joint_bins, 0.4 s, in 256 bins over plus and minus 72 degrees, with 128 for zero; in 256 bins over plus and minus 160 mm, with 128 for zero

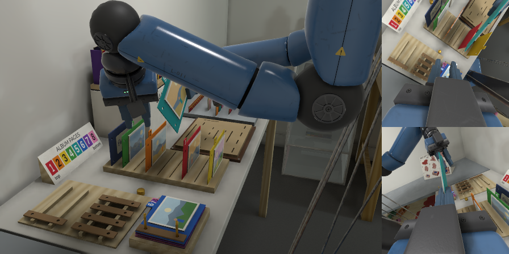R joints -4 13 63 82 -96 -93, 446 34 210, -21 97 -10, 96 19 -21, 4. L joints 20 -6 117 29 -104 -61, 426 231 215, 24 -42 -88, -78 -62 8, 25. Torso joints 830. Base. Camera -43 731 509, 51 -75 -42, -82 -57 0

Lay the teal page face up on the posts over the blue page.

120 110 146 137 143 157 0 138 125 124 116 133 140 67 128 128 128 128
